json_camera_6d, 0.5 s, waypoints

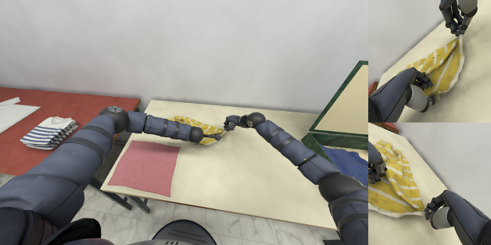R 266 43 749, -3 65 76, -28 -74 61, 0, tips 17 47 121, 22 57 126, 4 54 124, -13 51 122, -28 53 110. L 78 111 738, 1 68 73, -14 72 -68, 21, tips 16 -34 122, 21 -68 124, 4 -72 124, -13 -71 122, -28 -73 109. Base. Head 10 45. Camera 614, 0 -71 -71
{"right": {"position": [0.266, 0.043, 0.749], "rotation": [-0.960, 0.198, -0.200, -0.280, -0.738, 0.614], "gripper": 0.000, "thumb": [0.017, 0.047, 0.121], "index": [0.022, 0.057, 0.126], "middle": [0.004, 0.054, 0.124], "ring": [-0.013, 0.051, 0.122], "little": [-0.028, 0.053, 0.110]}, "left": {"position": [0.078, 0.111, 0.738], "rotation": [0.989, 0.102, -0.103, -0.145, 0.722, -0.677], "gripper": 0.021, "thumb": [0.016, -0.034, 0.122], "index": [0.021, -0.068, 0.124], "middle": [0.004, -0.072, 0.124], "ring": [-0.013, -0.071, 0.122], "little": [-0.028, -0.073, 0.109]}, "base": [0.000, 0.000, 0.000], "head": [0.173, 0.786]}

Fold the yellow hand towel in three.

{"right": {"position": [0.266, 0.043, 0.749], "rotation": [-0.960, 0.198, -0.199, -0.280, -0.738, 0.614], "gripper": 0.000, "thumb": [0.018, 0.062, 0.114], "index": [0.020, 0.042, 0.119], "middle": [0.004, 0.051, 0.123], "ring": [-0.013, 0.051, 0.122], "little": [-0.028, 0.054, 0.110]}, "left": {"position": [0.078, 0.112, 0.738], "rotation": [0.989, 0.102, -0.103, -0.145, 0.723, -0.675], "gripper": 0.034, "thumb": [0.015, -0.022, 0.125], "index": [0.021, -0.070, 0.125], "middle": [0.004, -0.070, 0.125], "ring": [-0.013, -0.071, 0.122], "little": [-0.027, -0.073, 0.109]}, "base": [0.000, 0.000, 0.000], "head": [0.173, 0.787]}
